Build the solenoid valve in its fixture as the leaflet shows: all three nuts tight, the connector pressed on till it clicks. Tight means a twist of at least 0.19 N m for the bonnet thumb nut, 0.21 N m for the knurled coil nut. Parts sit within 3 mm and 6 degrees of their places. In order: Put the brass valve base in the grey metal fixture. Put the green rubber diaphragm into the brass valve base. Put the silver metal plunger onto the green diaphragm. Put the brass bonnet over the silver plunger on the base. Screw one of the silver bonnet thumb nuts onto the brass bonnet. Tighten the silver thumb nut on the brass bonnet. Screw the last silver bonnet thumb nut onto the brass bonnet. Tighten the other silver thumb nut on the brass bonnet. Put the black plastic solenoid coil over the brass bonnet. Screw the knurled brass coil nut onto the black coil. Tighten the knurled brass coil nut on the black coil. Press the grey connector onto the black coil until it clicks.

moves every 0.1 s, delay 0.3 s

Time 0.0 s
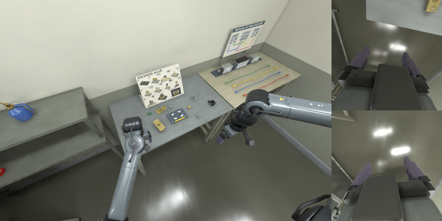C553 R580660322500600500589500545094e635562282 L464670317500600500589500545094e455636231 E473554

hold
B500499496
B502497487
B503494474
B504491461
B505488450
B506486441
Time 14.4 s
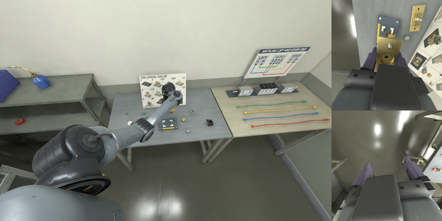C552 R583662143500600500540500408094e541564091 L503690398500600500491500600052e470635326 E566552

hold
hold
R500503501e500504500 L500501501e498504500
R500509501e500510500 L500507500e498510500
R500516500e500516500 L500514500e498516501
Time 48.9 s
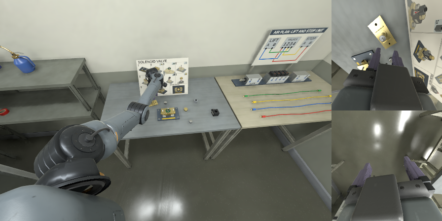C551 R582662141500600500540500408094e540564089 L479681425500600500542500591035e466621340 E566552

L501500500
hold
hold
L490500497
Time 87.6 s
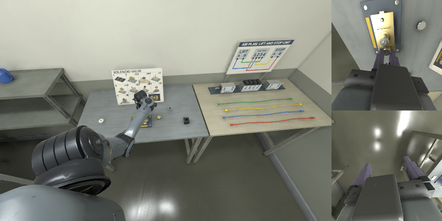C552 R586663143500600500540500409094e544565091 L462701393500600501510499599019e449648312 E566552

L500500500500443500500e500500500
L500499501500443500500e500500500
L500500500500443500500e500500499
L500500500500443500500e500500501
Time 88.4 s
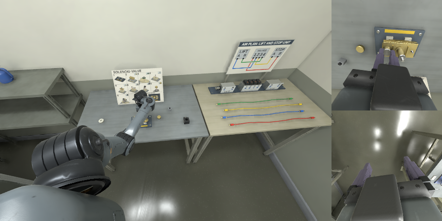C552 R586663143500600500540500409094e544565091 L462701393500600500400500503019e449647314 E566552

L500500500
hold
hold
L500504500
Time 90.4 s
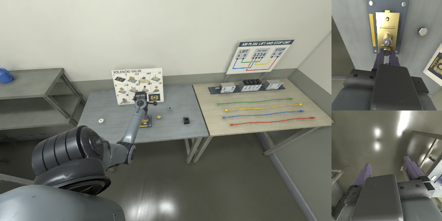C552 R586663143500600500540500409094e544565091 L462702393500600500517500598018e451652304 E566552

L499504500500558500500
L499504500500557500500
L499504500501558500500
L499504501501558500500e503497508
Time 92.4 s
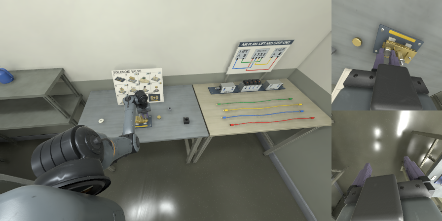C552 R586663143500600500540500409094e544565091 L462702393500600500401500485019e456647313 E566552

L498504499500554500500e496498504
L498501499500534501500e499499502
L498498499
L499497500
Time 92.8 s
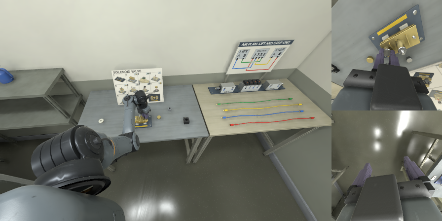C552 R586663143500600500540500409094e544565091 L462702393501600500425500566018e455647314 E566552

hold
L500500500
hold
hold
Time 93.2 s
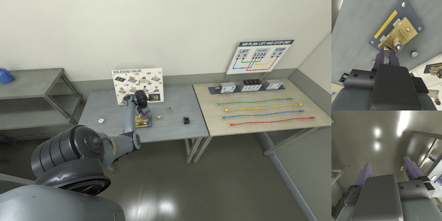C552 R586663143500600500540500409094e544565091 L462701393500600500439500579019e456646315 E566552

hold
L500500500500476500500
L500500500500452500500
L500500499500445500500
L500500500500444500500
L500500500500444500500
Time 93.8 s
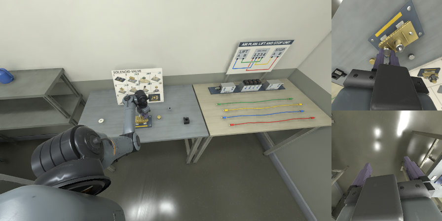C552 R586663143500600500540500409094e544565091 L462701393500600500421500561019e456647314 E566552

L500500500501444500500
L500500500501444500500
L500500500500444500500
L500500501500444500500
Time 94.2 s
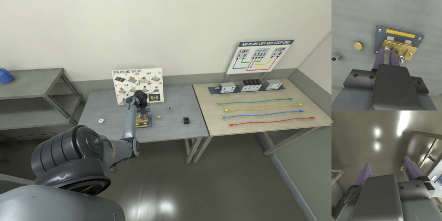C552 R586663143500600500540500409094e544565091 L462701393500600500402500479019e456649309 E566552

L500501500500444501500
L500501499500444501500
L500500500500444500500
L500500500501444500500
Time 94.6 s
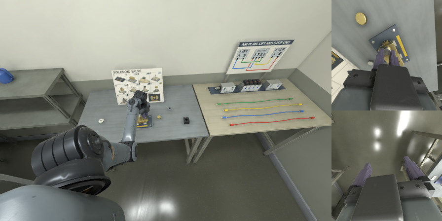C552 R586663143500600500540500409094e544565091 L462701393500600500453500412019e454651305 E566552

L500500500500444500500
L500500500500444500500
L500500501500444500500
L500500500500444500500
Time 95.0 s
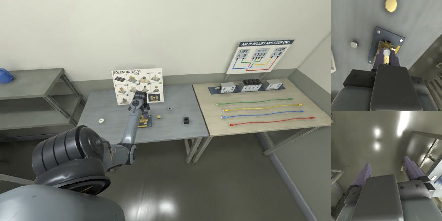C552 R586663143500600500540500409094e544565091 L462701393500600500538500407019e452652303 E566552

L500500500500444500500
L500500500500444500500
L500500500500444500500
L500500500500444500500
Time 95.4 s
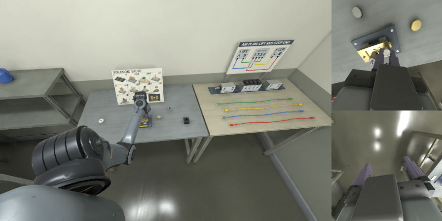C552 R586663143500600500540500409094e544565091 L462701393500600500595500469019e451652303 E566552

L500500500499444500500
L500499500500444500500e498494515
L500500500500444500500
L500500500500444500500
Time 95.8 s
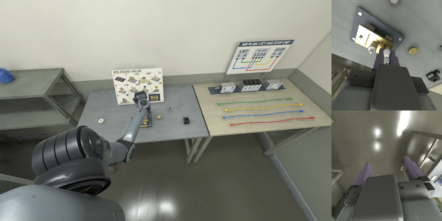C552 R586663143500600500540500409094e544565091 L462702393500600500585500553019e450651306 E566552

L500500500500444500500
L500500500500444500500e500497505
L500500501499445500500e500500500
L500500500499444500500e500500500
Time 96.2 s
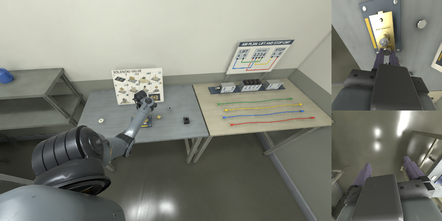C552 R586663143500600500540500409094e544565091 L462701393500600500514499599019e450648312 E566552

L500500500500447500500e500500499
L500500500501468500500
L500500499500490500500
L500500500
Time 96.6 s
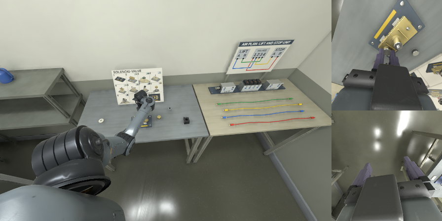C552 R586663143500600500540500409094e544565091 L462701393500600500434500575019e450647314 E566552

L500500501500500500500
L500501500
L500504499
L500506500500504500500
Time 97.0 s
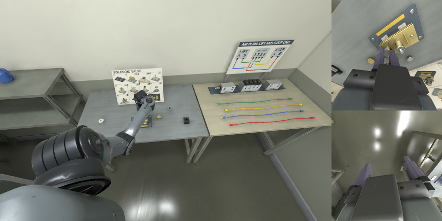C552 R586663143500600500540500409094e544565091 L462701393500600500422500562019e450647314 E566552

L500504500500522500500
L500504499500541500500
L500504499500550500500
L500504499500552500500
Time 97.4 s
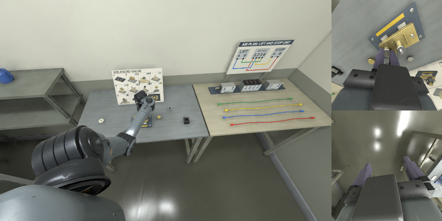C552 R586663143500600500540500409094e544565091 L462702393500600500426500567018e451648313 E566552

L500504499500552500500
L499504499500552500500
L499504499500552500500
L499504499500553500500
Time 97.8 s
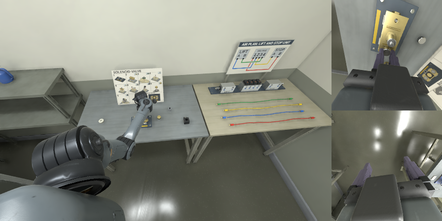C552 R586663143500600500540500409094e544565091 L462702393500600500491500600019e450650309 E566552

L499504499500553500500
L499504500500552500500
L500504499500552500500
L500504497500552500500
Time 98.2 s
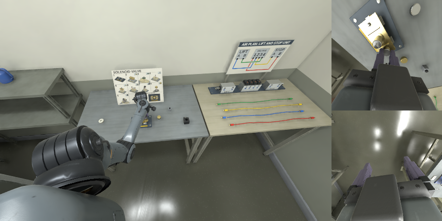C552 R586663143500600500540500409094e544565091 L462702393500600500565500576019e450651305 E566552

L499504497500552500500
L498504498500552500500
L498504499500552500500
L498504500500548500500
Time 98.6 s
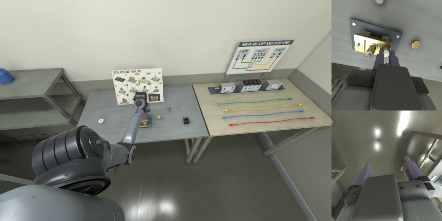C552 R586663143500600500540500409094e544565091 L462702393500600500600500507018e451652303 E566552

L499501500500530500500
L500498500500511500500
L500497500
hold
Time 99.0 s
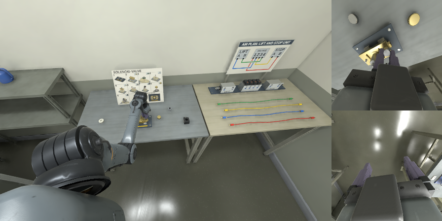C552 R586663143500600500540500409094e544565091 L462702393500600500580500440018e453652303 E566552

hold
hold
L500500500500500500512
hold
hold
